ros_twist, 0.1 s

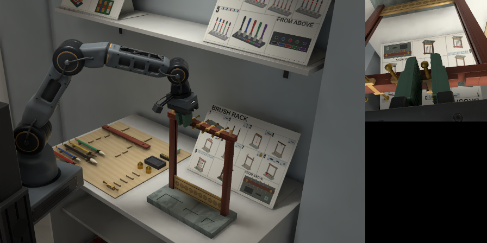R 303 -459 350, 14 -9 -99, 28 96 -5, 15. Base. Camera -915 -1003 986, 82 37 -43, 42 -91 2

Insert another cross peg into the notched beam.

twist: {linear: {x: 0.000, y: -0.001, z: 0.000}, angular: {x: 0.06, y: 0.03, z: 0.02}}
gripper: {position: 0.000}
cmd_vel: {linear: {x: 0.000, y: 0.000}, angular: {z: 0.00}}
